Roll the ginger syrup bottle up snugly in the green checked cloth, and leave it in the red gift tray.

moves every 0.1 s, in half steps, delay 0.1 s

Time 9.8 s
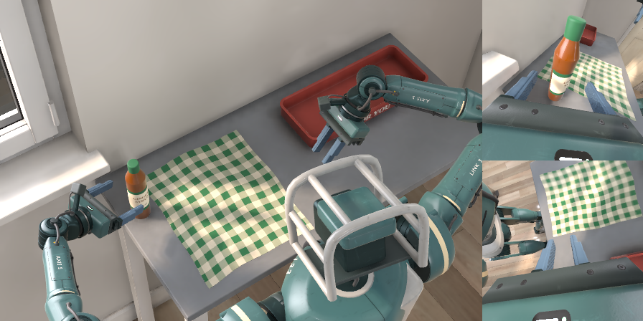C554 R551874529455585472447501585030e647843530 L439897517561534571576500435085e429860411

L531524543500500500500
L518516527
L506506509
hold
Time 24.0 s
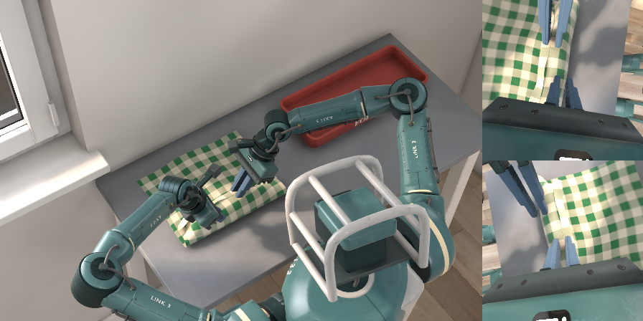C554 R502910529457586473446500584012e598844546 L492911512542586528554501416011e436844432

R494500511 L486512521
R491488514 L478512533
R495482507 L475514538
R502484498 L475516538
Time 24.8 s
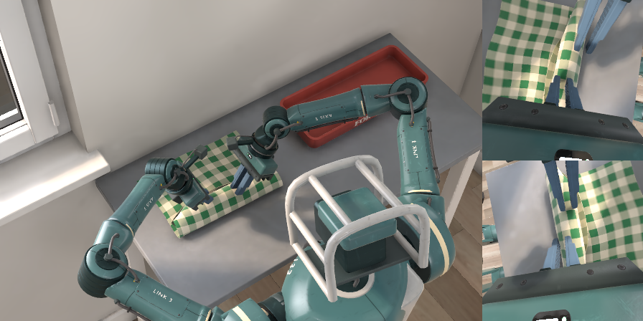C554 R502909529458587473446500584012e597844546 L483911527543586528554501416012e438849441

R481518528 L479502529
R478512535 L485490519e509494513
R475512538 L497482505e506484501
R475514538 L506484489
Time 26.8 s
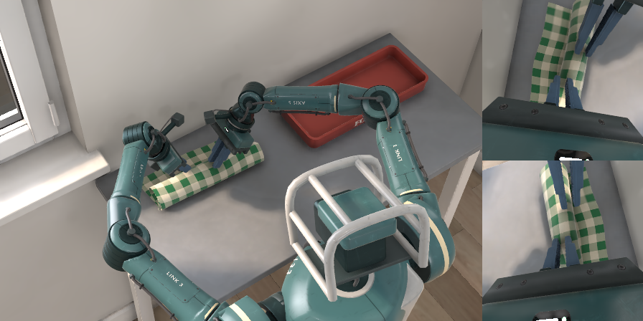C554 R487910553456586476447496584012e583852547 L470909546542587527554500416012e447855457

R475512538509498504500 L515498475
R475510538509500506500 L512512477
R474510536511500506500 L503524495
R474508536511500506500 L493526514e507512513
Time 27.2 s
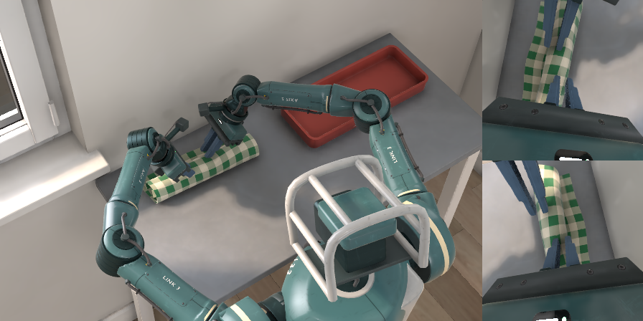C554 R482910561452586481446488584011e578855546 L472910542542587527554500416012e444854453

R477498529 L483518528504500501500e512510518
R484484522505500503540 L476512535509500506500
R492476512503500505540 L475514538514500509500
R499480506502500510540 L475516538517500513500
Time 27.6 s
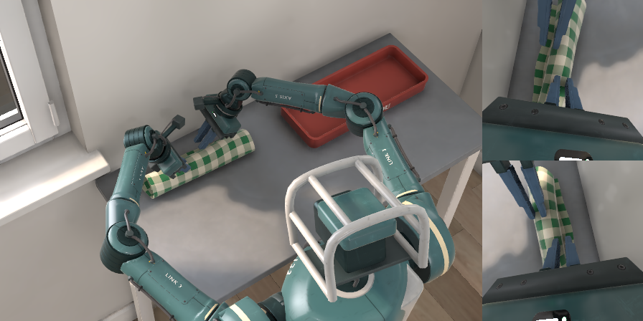C554 R479906565449584485447483583026e575855545 L467910550538586535554511416012e446855456

R502490502500498512540e524490506 L475514538520500517500
R504492501500498512540e526494507 L476512535524500518500
R504492501502498512540 L476510535528500519500
R504496499502498510536 L478510533526500517500
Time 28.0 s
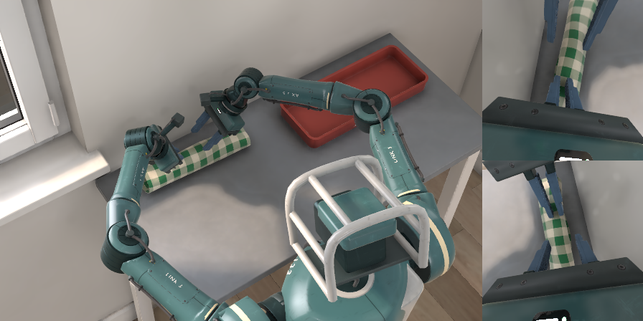C554 R480904565441580485447477582062e581854547 L462909558527581552551534421011e446855456

R502500502501498506500 L484512522517500513500
hold
hold
hold
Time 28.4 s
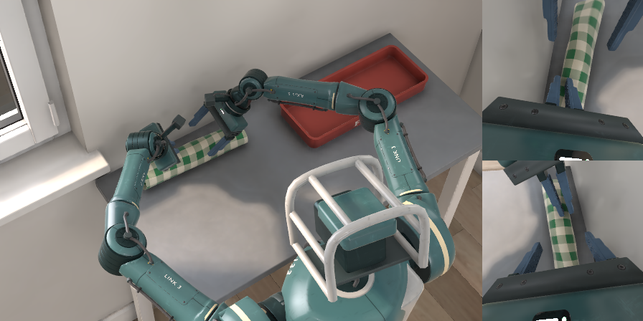C554 R481904565440579485447476581084e583855547 L461909560524579556550540423011e445855455

hold
R498500500
R498502500
R496502503
hold
R498502500
hold
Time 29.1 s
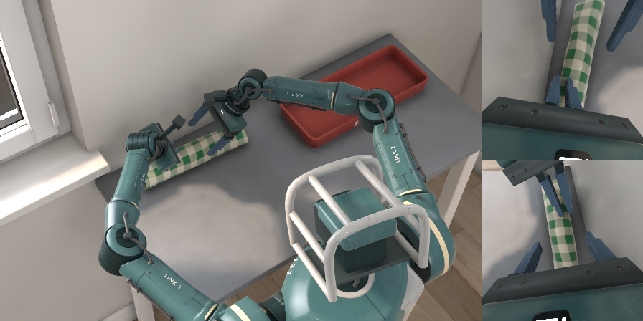C554 R480904565440579485447476581084e582855547 L461909560524579556550540423011e445855455

hold
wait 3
R487520494
R473540489498500500495
R467548488
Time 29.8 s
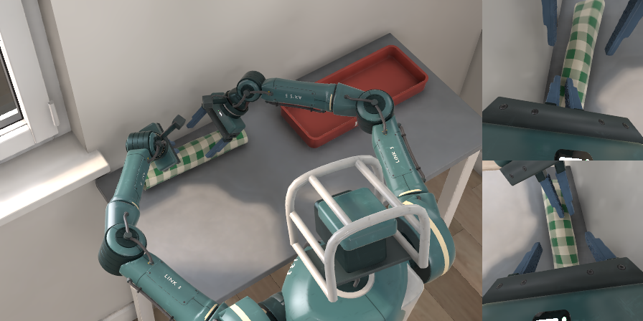C554 R478908564440579484447476582079e579857547 L461909560524579556550540423011e445855455

R468544492500500502497
R468542492
R468540494500500500482
R479526496
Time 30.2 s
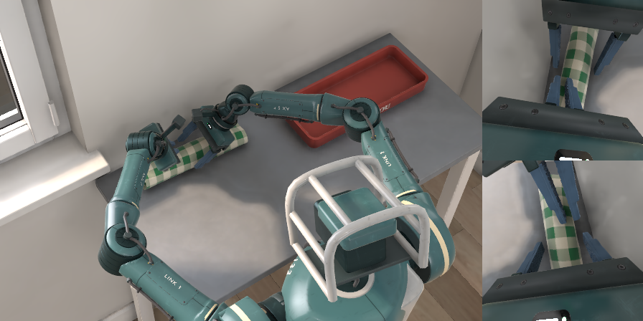C554 R470918562440579484447476581063e573863545 L461909560524579556550540423011e445855455

R489514498502500498500 L495512495
R496506501508504490500 L469496480
R496506499512506479500 L443478460
R496506499517508474500 L436462443
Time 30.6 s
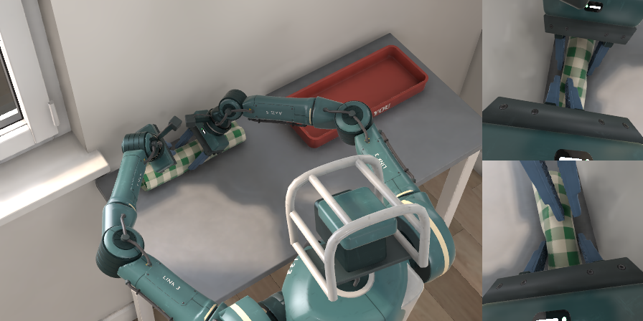C554 R469919562448585491447476581058e568861543 L453906554524580556550539423012e442855451

R498506500519508474500 L448458435
R500508502519508472500 L458464431e472476430
R498508502519508472500 L461466428
R498506502519508472500 L463468428
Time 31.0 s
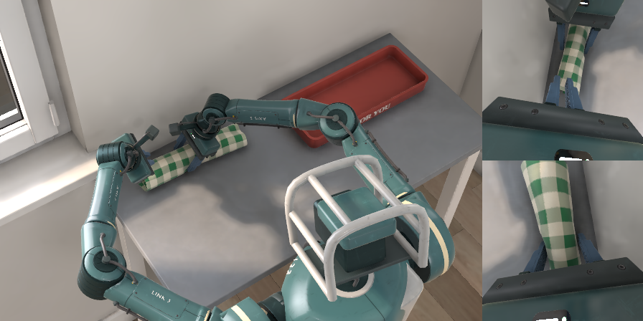C554 R469920562464593504447476581058e558856536 L445899541524580556550540423012e436850435

R498506502519508472500 L465468427
R498506502519510472500 L465468427
R496506501518508476460 L468470431
R498506500511504486460 L483476444
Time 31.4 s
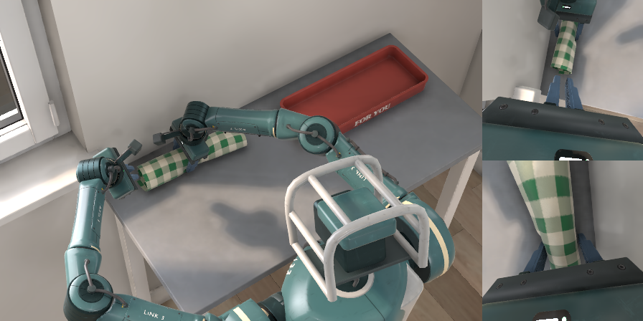C554 R469921562485597518447476582056e546856527 L438892525524579556550540423012e432849420

R498506500505502495460 L498486460
R500506502500500500490 L504494481
R500506502500500500490
R500506502500500500490
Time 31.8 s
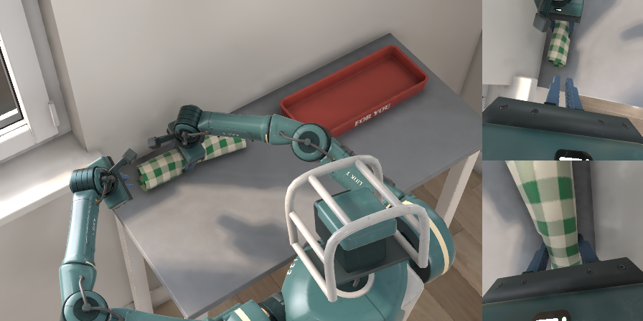C554 R468921562487597520448476582051e545857525 L438890520524580556550539423012e431849415

hold
hold
hold
R502480500
R504452499
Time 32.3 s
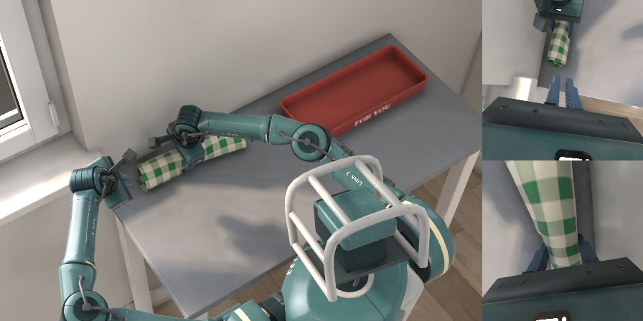C554 R469919562487597520447476582051e545856525 L438890520524580555550539422012e431849415

R511432504502498502500
R524426509505498503500
R541420521507500507500
R556420528510500508500
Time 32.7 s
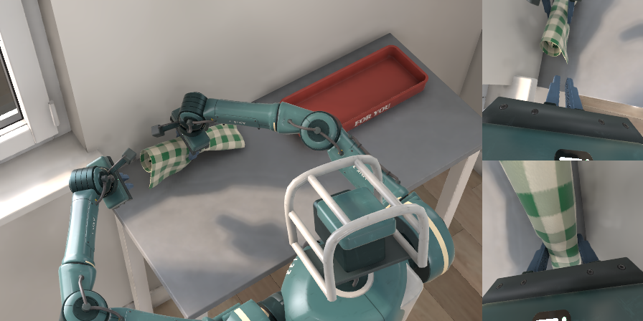C554 R474905564485596523448472580051e553845529 L438890520524580556550539422012e431849415

R568426535511498506500
R575438540509498506500
R581456547507500505500
R585472550505500503500
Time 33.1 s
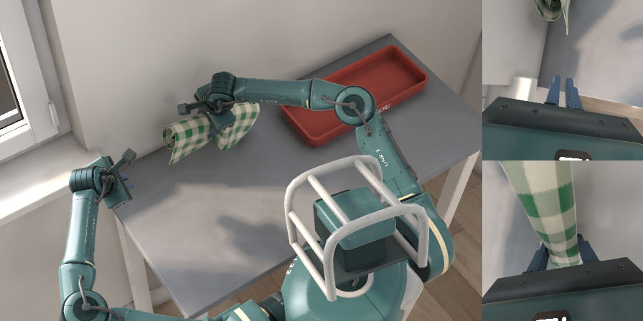C554 R489892573479593530449464578051e572833535 L438890520524580556550539423012e431849415

R590490554
R592498555502500500500
R593504557
R591504558
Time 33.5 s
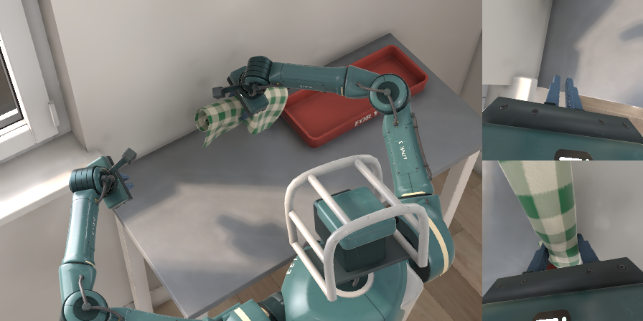C554 R509892585479593531449462577051e590833540 L438890520524580556550539422012e431849415

R591504558
R591504558e575530518
R593502557
R595504559
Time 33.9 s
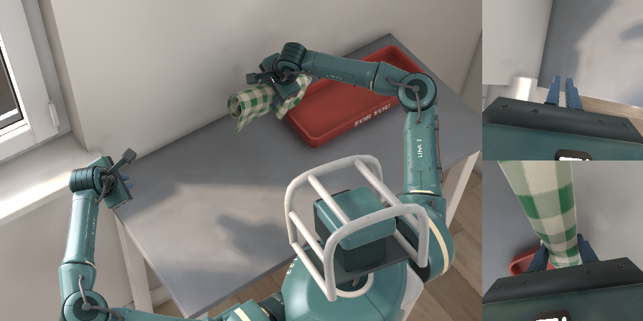C554 R532894599479593531449463577051e606838544 L438890520524580556550539422012e431849415

R591502558
R593504557
R593504557
R591504558e540516496
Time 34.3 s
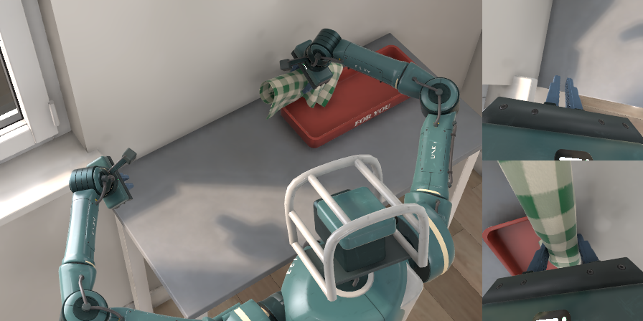C554 R552896611479593531449463577051e618843544 L438890520524580556550539422012e431849415

R591502558e532514498
R586502554e526516499
R554500534
R519498513
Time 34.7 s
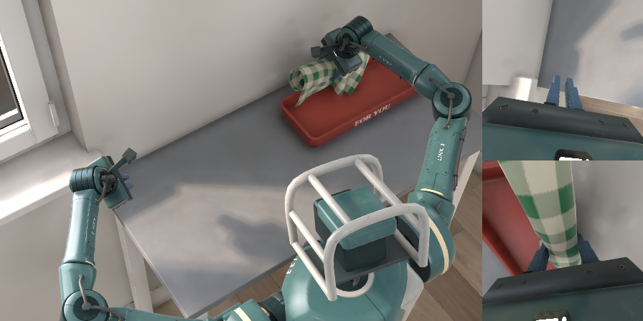C554 R567897620479593530449463577051e623847544 L438890520524580555550539422012e431849415

hold
hold
R500496498
hold
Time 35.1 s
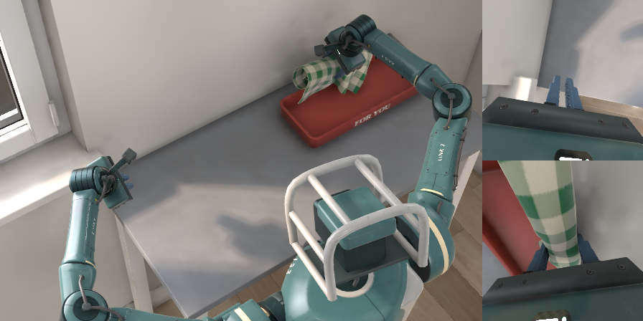C554 R567897620479593531449463577051e623847544 L438890520524580555550539422012e431849415

hold
hold
hold
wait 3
R502504500508504490500
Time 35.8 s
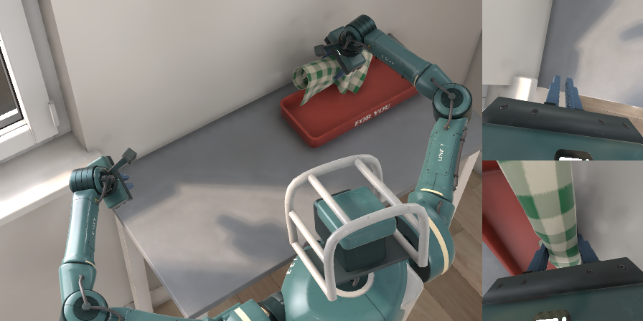C554 R567897620479593531449463577051e623847544 L438890520524580556550539422012e431849415

R506512499515508481500e498502502
R505514497516510478500
R508514498516512477500e492500502
R506510499516512477500e487502505
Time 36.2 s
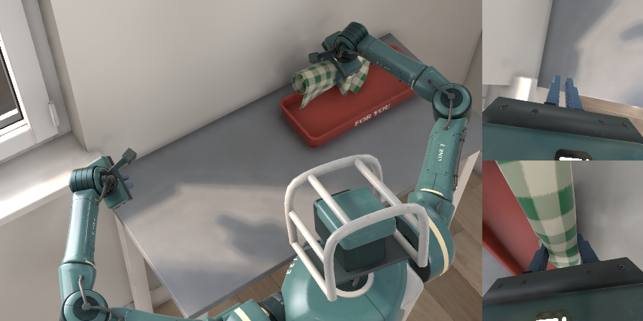C554 R568900620493591540448462577051e623847544 L438890520524580555550539422012e431849415

R505512497514510479500
R504506497509506486500
hold
R500496500502500500500
